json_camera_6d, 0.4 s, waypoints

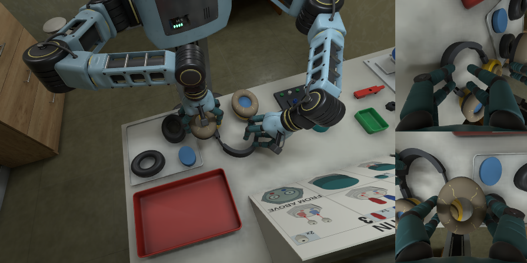R 14 -32 621, 14 49 86, -96 27 0, 77, tips 19 -45 131, 19 47 131, -19 47 131, -19 -45 131. L 173 13 625, -43 29 85, -81 -53 -23, 20, tips 19 18 131, 19 -18 131, -19 -18 131, -19 18 131. Base. Camera 626, -13 -49 -86
{"right": {"position": [0.014, -0.032, 0.621], "rotation": [0.231, 0.828, -0.510, -0.963, 0.269, 0.000], "gripper": 0.077, "thumb": [0.019, -0.045, 0.131], "index": [0.019, 0.047, 0.131], "middle": [-0.019, 0.047, 0.131], "ring": [-0.019, -0.045, 0.131]}, "left": {"position": [0.173, 0.013, 0.625], "rotation": [-0.388, 0.794, -0.468, -0.813, -0.534, -0.232], "gripper": 0.020, "thumb": [0.019, 0.018, 0.131], "index": [0.019, -0.018, 0.131], "middle": [-0.019, -0.018, 0.131], "ring": [-0.019, 0.018, 0.131]}, "base": [0.000, 0.000, 0.000]}

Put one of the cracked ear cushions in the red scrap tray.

{"right": {"position": [-0.030, 0.057, 0.575], "rotation": [0.140, 0.847, -0.513, -0.981, 0.188, 0.043], "gripper": 0.062, "thumb": [0.019, -0.036, 0.131], "index": [0.019, 0.032, 0.131], "middle": [-0.019, 0.031, 0.131], "ring": [-0.019, -0.030, 0.131]}, "left": {"position": [0.173, 0.016, 0.630], "rotation": [-0.389, 0.790, -0.473, -0.810, -0.538, -0.233], "gripper": 0.020, "thumb": [0.019, 0.018, 0.131], "index": [0.019, -0.018, 0.131], "middle": [-0.019, -0.045, 0.133], "ring": [-0.019, 0.018, 0.131]}, "base": [0.000, 0.000, 0.000]}
